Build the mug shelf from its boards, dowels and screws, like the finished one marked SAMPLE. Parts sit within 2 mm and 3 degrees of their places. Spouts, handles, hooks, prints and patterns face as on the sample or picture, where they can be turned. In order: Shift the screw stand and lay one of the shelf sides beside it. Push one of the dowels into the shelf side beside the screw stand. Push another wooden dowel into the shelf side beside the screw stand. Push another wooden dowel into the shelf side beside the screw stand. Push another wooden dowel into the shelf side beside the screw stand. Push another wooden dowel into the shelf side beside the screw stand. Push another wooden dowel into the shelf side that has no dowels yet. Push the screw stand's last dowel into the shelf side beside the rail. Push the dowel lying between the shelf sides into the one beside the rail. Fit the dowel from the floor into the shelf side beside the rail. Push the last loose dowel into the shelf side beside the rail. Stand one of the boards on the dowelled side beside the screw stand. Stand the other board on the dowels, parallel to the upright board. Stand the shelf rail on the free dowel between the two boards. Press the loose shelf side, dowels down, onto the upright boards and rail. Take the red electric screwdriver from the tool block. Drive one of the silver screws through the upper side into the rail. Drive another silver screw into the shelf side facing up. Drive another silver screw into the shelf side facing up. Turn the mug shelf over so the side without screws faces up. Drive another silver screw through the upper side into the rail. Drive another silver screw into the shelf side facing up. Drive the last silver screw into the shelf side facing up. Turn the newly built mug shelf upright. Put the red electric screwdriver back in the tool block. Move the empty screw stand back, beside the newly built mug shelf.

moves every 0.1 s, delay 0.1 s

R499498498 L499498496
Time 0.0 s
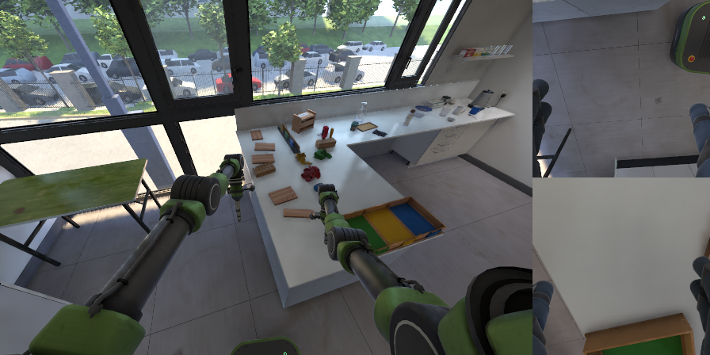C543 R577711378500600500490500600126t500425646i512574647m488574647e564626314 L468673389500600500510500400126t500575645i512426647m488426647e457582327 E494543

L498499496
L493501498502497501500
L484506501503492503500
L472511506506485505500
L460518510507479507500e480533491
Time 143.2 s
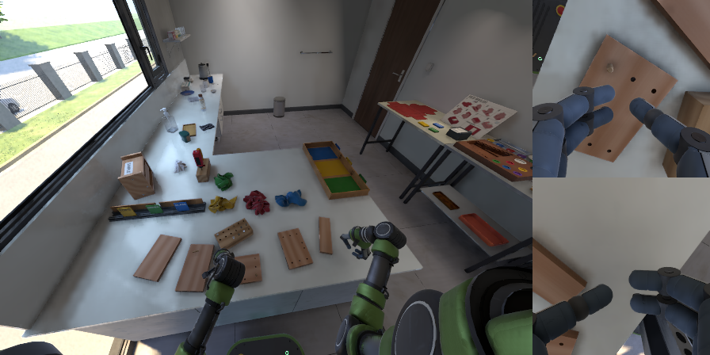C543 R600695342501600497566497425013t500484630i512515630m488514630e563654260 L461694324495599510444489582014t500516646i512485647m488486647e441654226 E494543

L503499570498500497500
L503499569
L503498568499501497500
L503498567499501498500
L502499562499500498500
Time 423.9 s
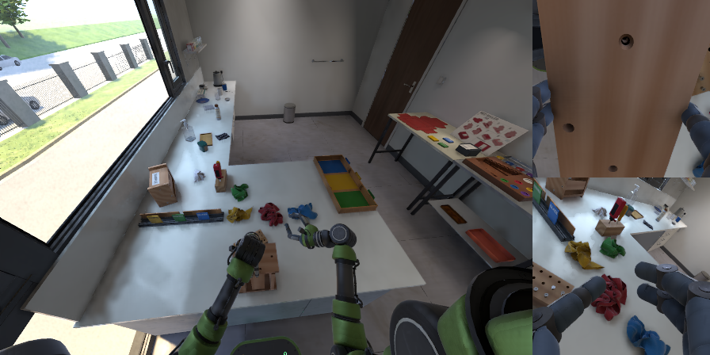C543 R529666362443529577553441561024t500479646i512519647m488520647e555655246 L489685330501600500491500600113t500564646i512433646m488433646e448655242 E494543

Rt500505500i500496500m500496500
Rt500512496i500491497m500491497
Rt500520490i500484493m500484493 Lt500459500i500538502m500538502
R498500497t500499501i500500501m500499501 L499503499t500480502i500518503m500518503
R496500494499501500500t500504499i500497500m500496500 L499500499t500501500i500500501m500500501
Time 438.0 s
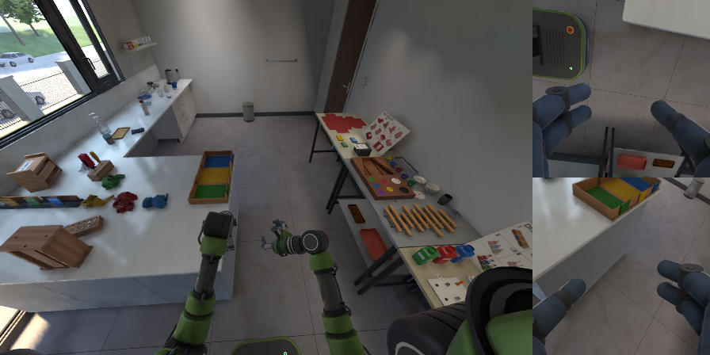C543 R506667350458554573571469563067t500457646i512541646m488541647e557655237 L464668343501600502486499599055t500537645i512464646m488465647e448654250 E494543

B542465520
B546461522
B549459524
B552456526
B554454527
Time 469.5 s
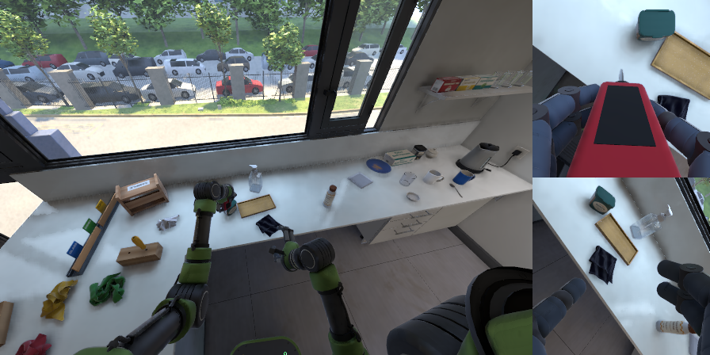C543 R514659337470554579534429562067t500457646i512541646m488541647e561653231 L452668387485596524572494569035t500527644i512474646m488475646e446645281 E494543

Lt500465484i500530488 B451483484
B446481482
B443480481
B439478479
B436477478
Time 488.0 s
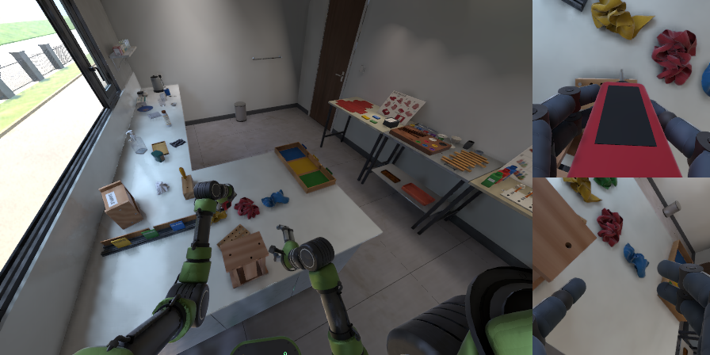C543 R514660338470554579534429562067t500457646i512541646m488541647e564653230 L453669388485596524572494569035t500527644i512474646m488475646e449644281 E494543

B497521501
B498517501
B498512500
B500507500
hold
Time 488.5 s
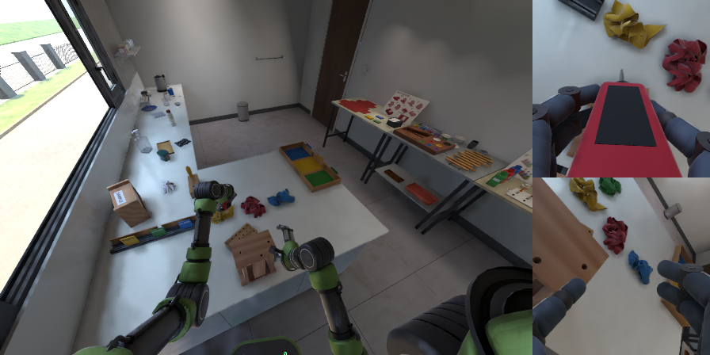C543 R514660338470554579534429562067t500457646i512541646m488541647e563653230 L453669388485596524572494569035t500527644i512474646m488475646e448644281 E494543

hold
hold
hold
hold
hold
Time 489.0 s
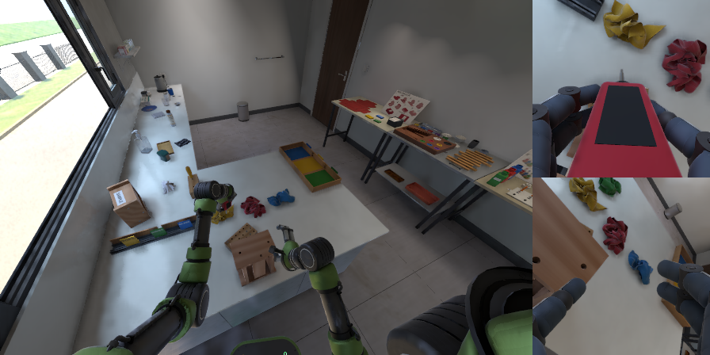C543 R514660338470554579534429562067t500457646i512541646m488541647e561653230 L452668388484596524572494569035t500527644i512474646m488475646e446644280 E494543

hold
hold
hold
R503500496501501497500 L505503496498500499500
R506501492502502494500 L509510491496500498500
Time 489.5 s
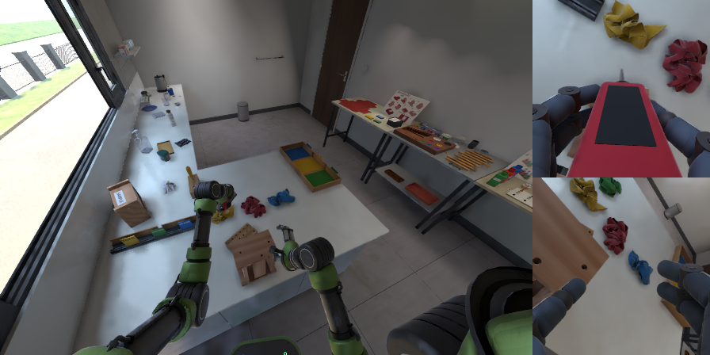C543 R514660338470554579534429562067t500457646i512541646m488541647e562653230 L452669388485596524572494569035t500527644i512474646m488475646e447644280 E494543

R510503487505504489500 L517520485493500496500
R514504482507505485500 L523529479490500494500
R516506479508506483500 L529537474488500492500
R517505479508506482500 L531541472486501491500
R515504483506505485500 L530543474487501491500
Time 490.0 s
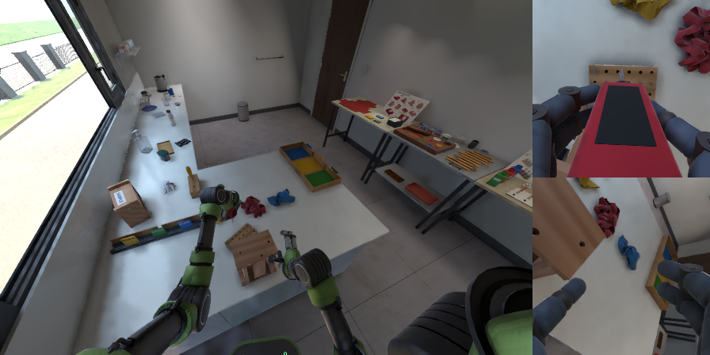C543 R519661332484552584524419554067t500457646i512542646m488541647e567651224 L461679381492599512572498570035t500527644i512474646m488475646e448645278 E494543

R512503488505504488500 L525541479489501493500
R507501493 L516535486493500495500
L508527492
L502516496
L500507498
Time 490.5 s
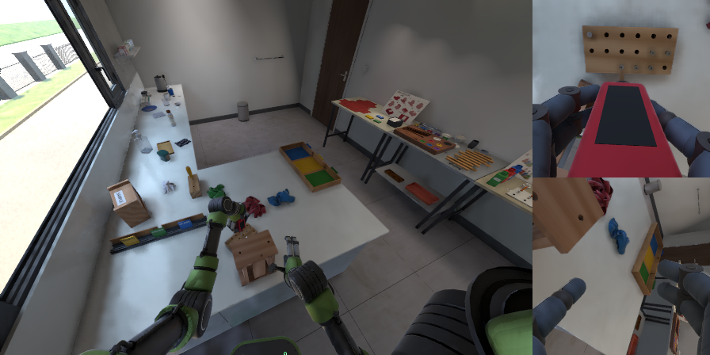C543 R523662328494549587515414549067t500457646i512542646m488541647e573649220 L469695374500600499572501569035t500527644i512474646m488475646e449646276 E494543

hold
hold
hold
L500503499
L500508498
L500512498
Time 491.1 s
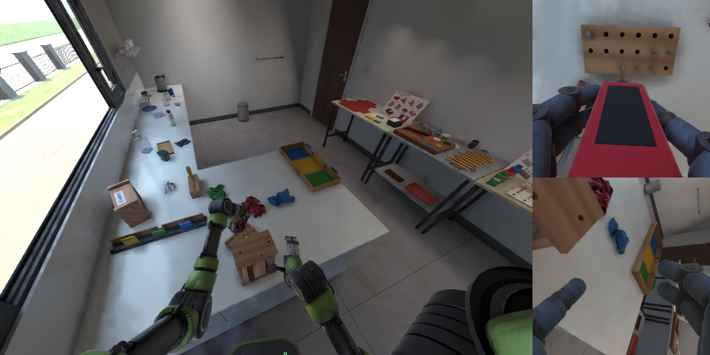C543 R523662329494549587515414549067t500457646i512542646m488541647e574649221 L469697374500600500572500569035t500527644i512474646m488475646e449647276 E494543

L500511498
L500509498
L500507499
L500506499
L500505499
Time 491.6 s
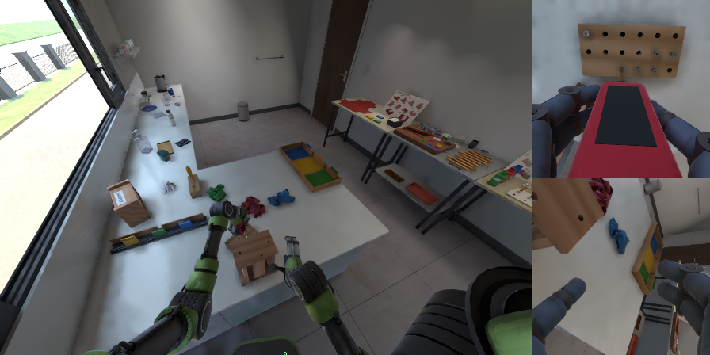C543 R523662329494549587515414549067t500457646i512542646m488541647e574649221 L469701374500600500572500569035t500527644i512474646m488475646e449647275 E494543

hold
hold
L499502499
L499501499
hold
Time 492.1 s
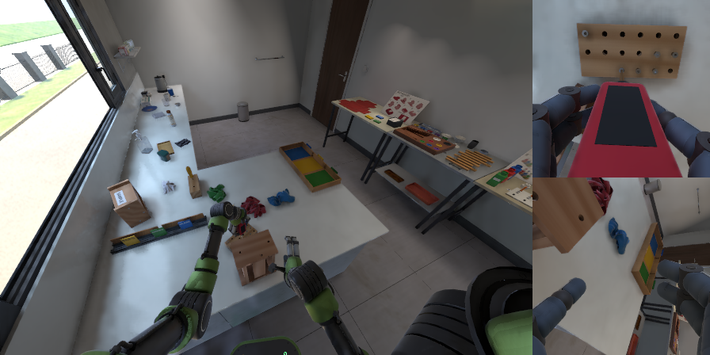C543 R523662329494549587515414549067t500457646i512542646m488541647e573649221 L469703374500600500572500569035t500527644i512475646m488475646e449647276 E494543

hold
L500499498
hold
hold
hold
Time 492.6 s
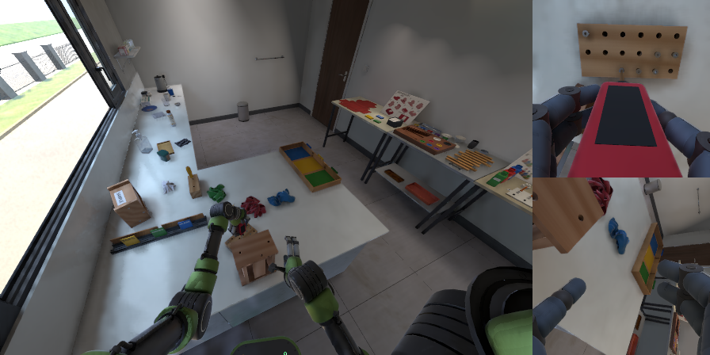C543 R523662329494549587515414549067t500457646i512542646m488541647e573649221 L469702374500600500572500570035t500527644i512475646m488475646e449647275 E494543

R497503498502499495500 L500491499
R495506496505496490500 L500484499
R491512494508493483500 L500475499
R488516492511490477500 L500470499
R486518490513488473500 L500464498
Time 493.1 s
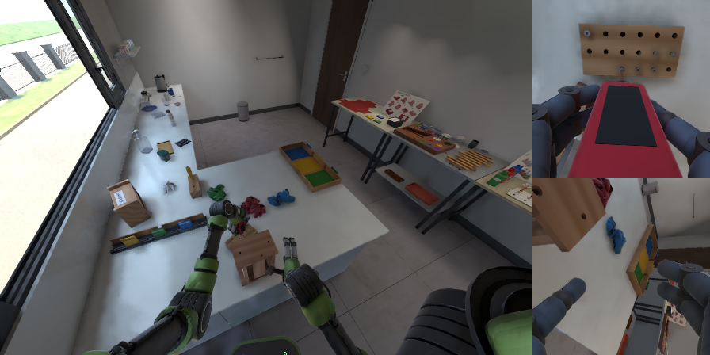C543 R522664328496545589505411546067t500457646i512542646m488541647e576649222 L469699373500600500572500569035t500527644i512475646m488475646e449647275 E494543

R485520490514487470500 L501459497
R485520490515487469500 L503449495
R484521490515487469500 L505441493
R484521490515487469500 L506434492
R484521490515487469500 L506432491
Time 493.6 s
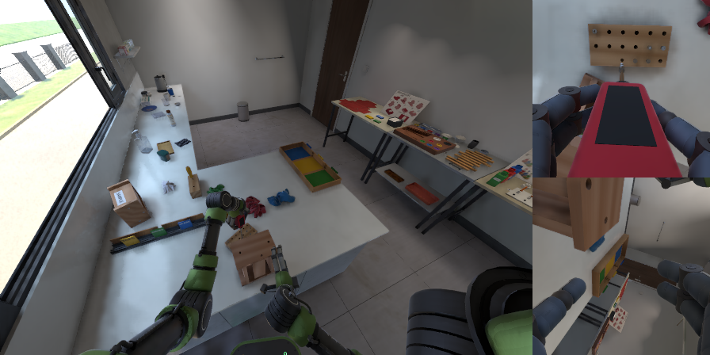C543 R516672325495529596461411525067t500457646i512542646m488541647e584649230 L470681372500600500572500569035t500527644i512475646m488475646e449646276 E494543

R485520490515487469500 L505431490
R485520490514487469500 L506431490
R485520491514487469500 L506431489
R485521491514487469500 L508432488
R485521491515487469500 L512435482
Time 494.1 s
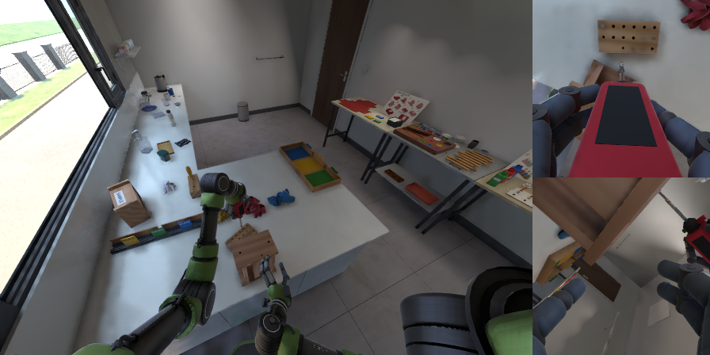C543 R509680321486513598423436497067t500457646i512542646m488541647e584650238 L472653369500600500572500569035t500527644i512475646m488475646e451643283 E494543

R486521491515487469500 L517440475
R486521491515487469500 L525454463499500501500
R486521492514487470500 L532469454
R485525499512489473500 L537485447
R485529506510491478500 L538496444499500500500
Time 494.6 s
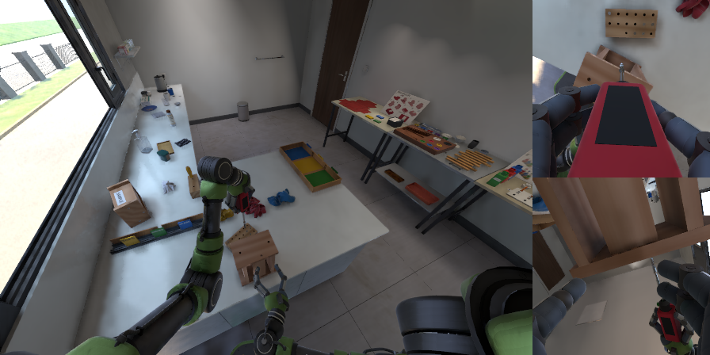C543 R503689318471502596407478472067t500457646i512542646m488541647e581652242 L480632358499600500572501569035t500527644i512475646m488475646e456639288 E494543

R486527513506494486500 L538503445
R489522514 L534506449
R493513510 L526509461
R497507505 L517511474
L509508486
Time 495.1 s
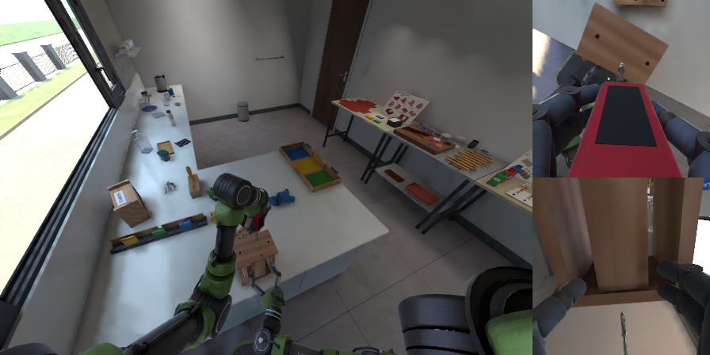C543 R497699323462500593407500462067t500457646i512542646m488541647e572654243 L495632337499600499572501569035t500527644i512475646m488475646e462645277 E494543

hold
hold
hold
L499499499
hold
hold
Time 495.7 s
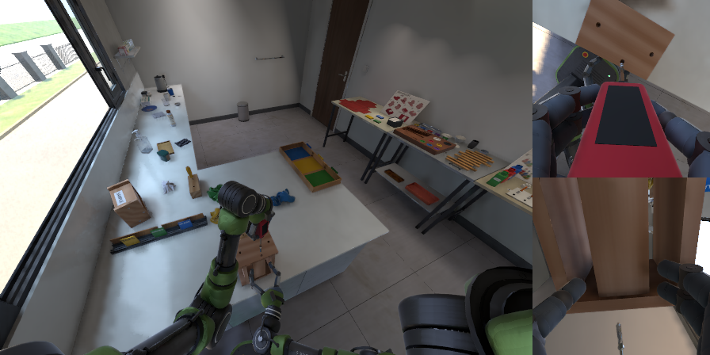C543 R497700323462500593407500462067t500457646i512542646m488541647e571654243 L497635334499600499572501569035t500527644i512475646m488475646e462646273 E494543

R500498499 L499500498
hold
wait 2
R497503503
R495506507
R493507512
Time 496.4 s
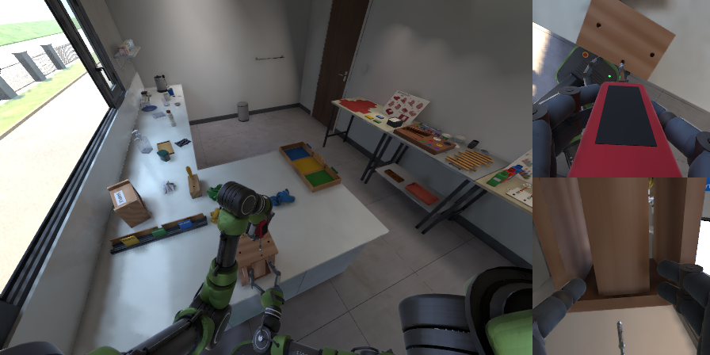C543 R497700323462500593407500462067t500457646i512542646m488541647e571654243 L497635334499600499572501569035t500527644i512475646m488475646e462646273 E494543

R492506514
R493505514
R493504513
hold
R498501504
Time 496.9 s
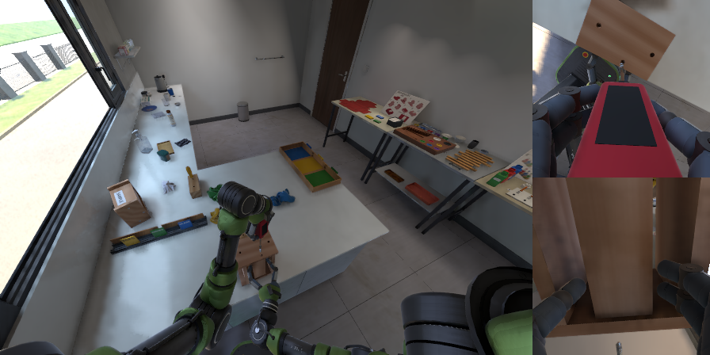C543 R495702329463500593407500463067t500457646i512542646m488541647e566655244 L497635334499600499572501569035t500527644i512475646m488475646e462646273 E494543

hold
hold
hold
Rt500504500i500496500m500496500
Rt500511500i500489500m500489500
Rt500510498i500492499m500493499
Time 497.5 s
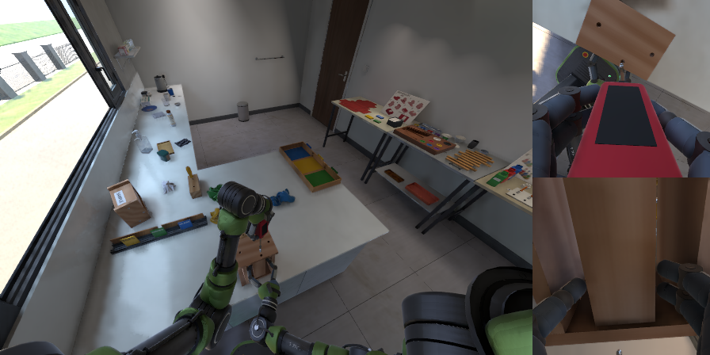C543 R494703331462500593407500462064t500459646i512540646m488540647e565655244 L497635334499600499572501569035t500527644i512475646m488475646e462646273 E494543

Rt500524494i500482497m500482497
Rt500536487i500473493m500472493
Rt500538485i500470491m500469491
Rt500539484i500467490m500467490
Rt500538485
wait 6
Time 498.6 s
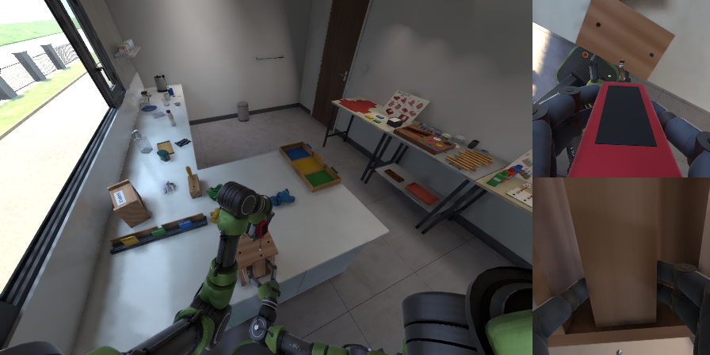C543 R494703331462500593407500462053t500465644i512536646m488536646e565655244 L497635334499600499572501569035t500527644i512475646m488475646e462646273 E494543

hold
L500505498
R500499498501500500500 L500512498
L500519498
L500520498
L500518498
L500514498
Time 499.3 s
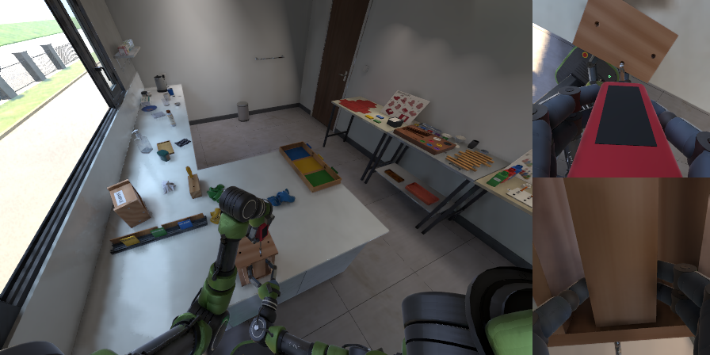C543 R494703330463500593407500463053t500465644i512536646m488536646e564655244 L497640333499600499572502569035t500527644i512475646m488475646e461648269 E494543

L500513498
L500512498
L500509498
hold
L500500499
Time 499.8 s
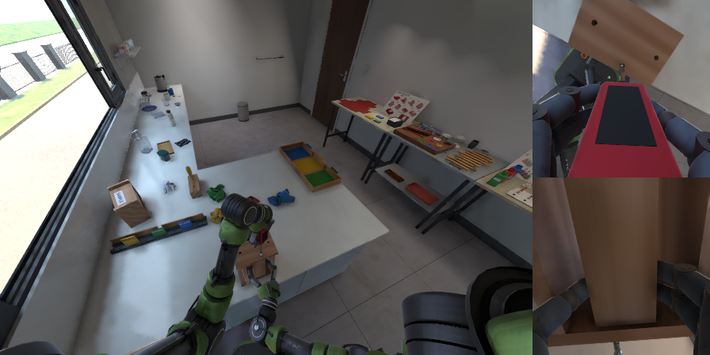C543 R494703330463500593407500463053t500465644i512536646m488536646e564655244 L497646333499600499572502569035t500527644i512475646m488475646e459650265 E494543

hold
hold
hold
hold
L501498498
hold
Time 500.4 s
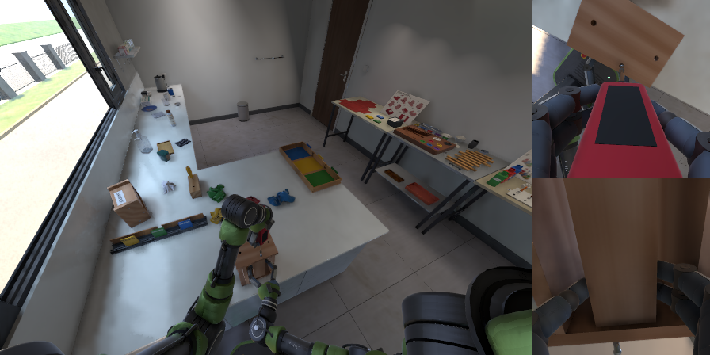C543 R494703330463500593407500463053t500466644i512536646m488536646e564655244 L497647333499600499572501569035t500527644i512475646m488475646e459650265 E494543

hold
L500498499
hold
hold
hold
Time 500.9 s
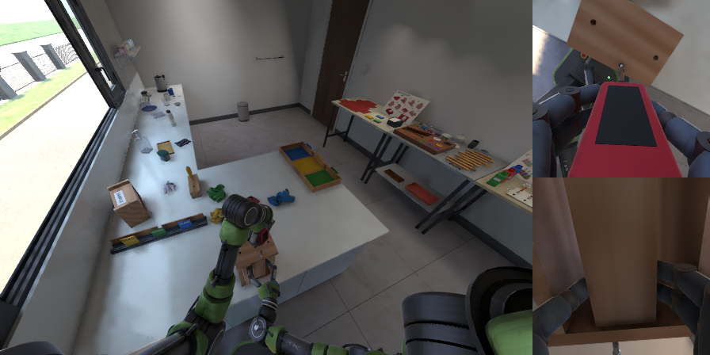C543 R494703330463500593407500463053t500466644i512536646m488536646e564655244 L497647333499600499572501569035t500527644i512475646m488475646e459650265 E494543

L500501498
L500504498
L500507498
L500507498
L500505498
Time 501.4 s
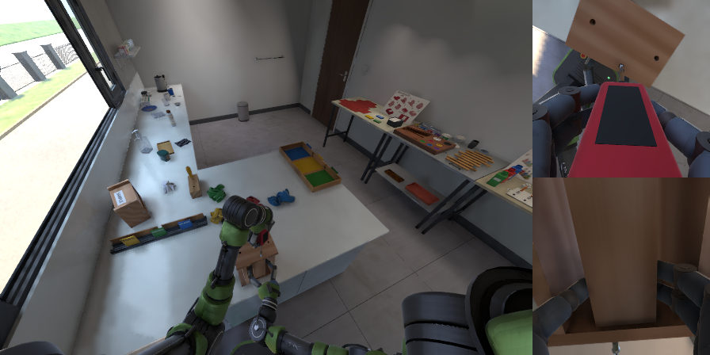C543 R494703330463500593407500463053t500465644i512536646m488536646e564655244 L497648333499600499572501569035t500527644i512475646m488475646e458650264 E494543

hold
hold
L499503499
R499499499500500500500
hold
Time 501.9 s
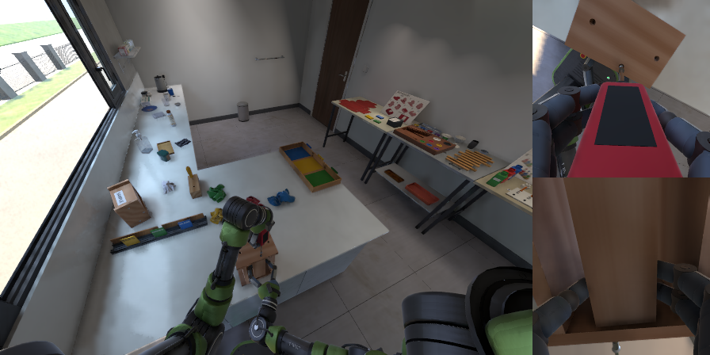C543 R494703331463500593407500463053t500466644i512536646m488536646e564655244 L497649334499600499572501570035t500527644i512474646m488475646e458650264 E494543

hold
L500503499
L500504499
R500499499500499500500 L500505499
R500499499500498500500
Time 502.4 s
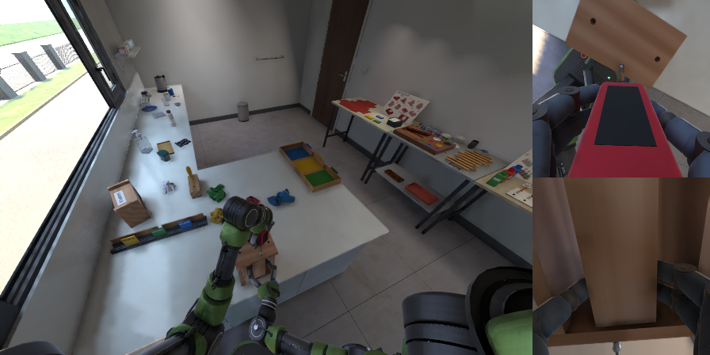C543 R494703331463500593407500463053t500466644i512536646m488536646e564655244 L497649334499600498571502570035t500527644i512474646m488475646e458650264 E494543

hold
L500505499
R500499499500498500500t500537487
L500505499
hold
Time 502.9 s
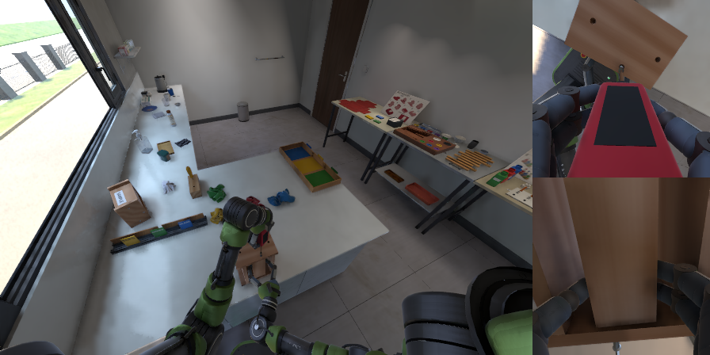C543 R494703331462500593407500462053t500466644i512536646m488536646e564655244 L497650334499600498571502570035t500527644i512474646m488475646e458651264 E494543

R500499499500498500500 L500505499
hold
R500499499501497500500 L500505498
L500505498
L500505498
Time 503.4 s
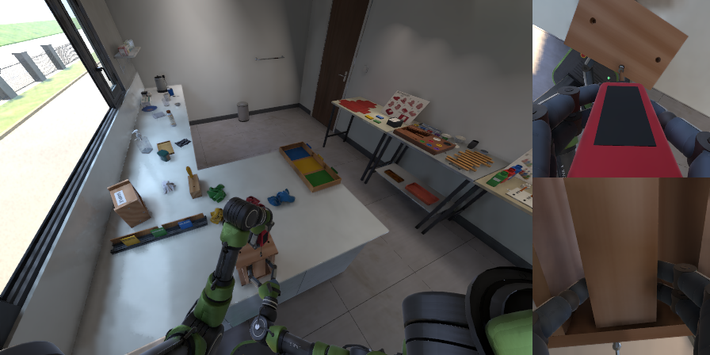C543 R494703331461500592408500461053t500466644i512536646m488536647e565655244 L497650334499600498571502570035t500527644i512474646m488475646e458651263 E494543

R500499499500498500500 L500505499
R500499499500497500500 L500506499
hold
hold
hold
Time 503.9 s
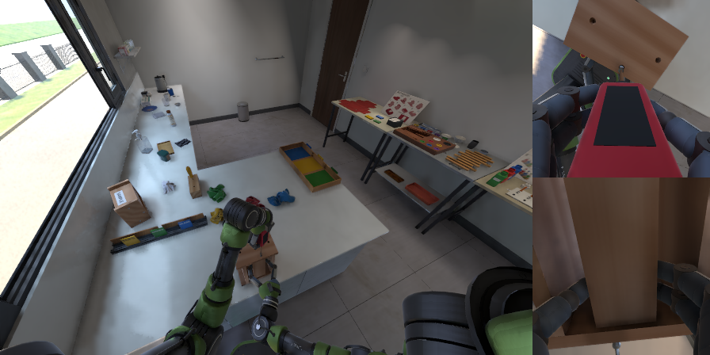C543 R494703331460500592408500460053t500466644i512536646m488536647e565655244 L497651334499600499571502571035t500527644i512474646m488475646e458651263 E494543

hold
hold
hold
hold
hold
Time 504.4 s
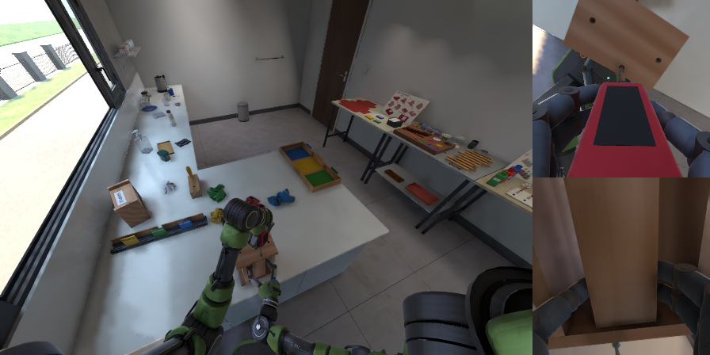C543 R494703331460500592408500460053t500466644i512536646m488536647e565655244 L497651334499600498571502571035t500527644i512474646m488475646e458651263 E494543

hold
hold
L500504498
R500499499500497500500 L500506498
L500507498
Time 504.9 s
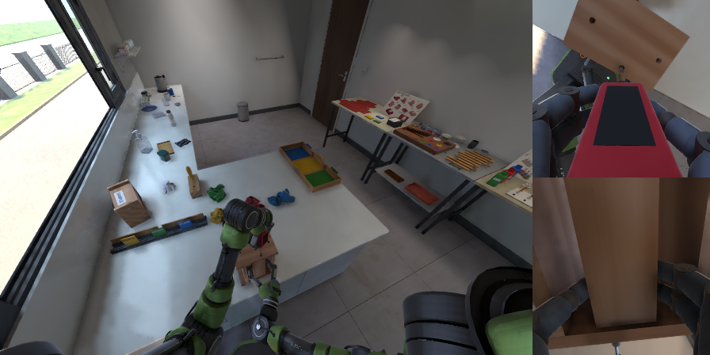C543 R494703331460500592408500460053t500466644i512536646m488536647e565655244 L497652334499600499571502571035t500527644i512474646m488475646e457651262 E494543

R500500499500496500500 L500507499
L500507499
R500499499500496500500 L500507499
hold
Rt500536487i500466489m500466489
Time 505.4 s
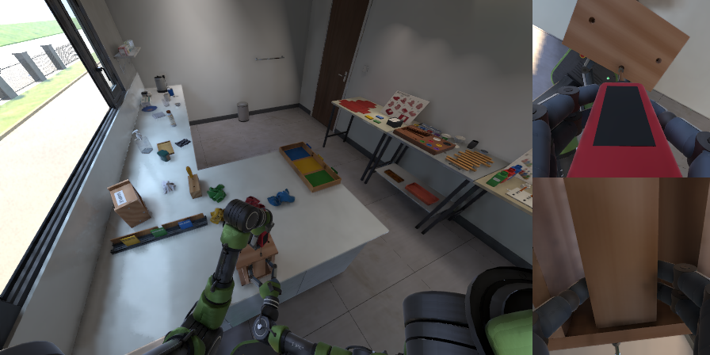C543 R494703331458500591409500458053t500466644i512536646m488536647e566654244 L497652334499600499570502571035t500527644i512474646m488475646e457651262 E494543

hold
hold
hold
hold
hold
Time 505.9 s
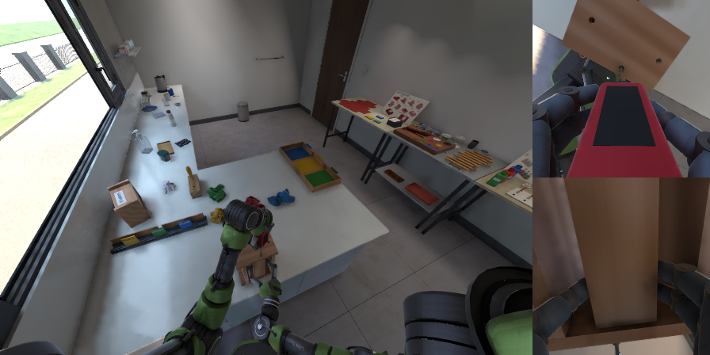C543 R494703331458500591409500458053t500466644i512536646m488536647e566654243 L497653334499600499570502571035t500527644i512474646m488475646e457651262 E494543

hold
hold
hold
L500506498
L500507498
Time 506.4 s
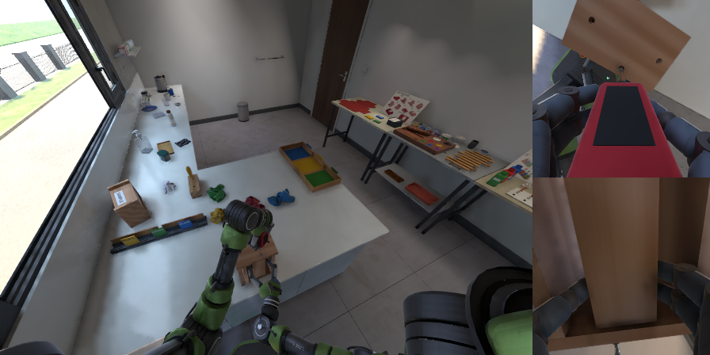C543 R494703331458500591409500458053t500466644i512536646m488536647e566654243 L497653334499600499570502571035t500527644i512474646m488476646e457651262 E494543

L500508498
L500509498
hold
Lt500464482i500530489m500529489
L500509499
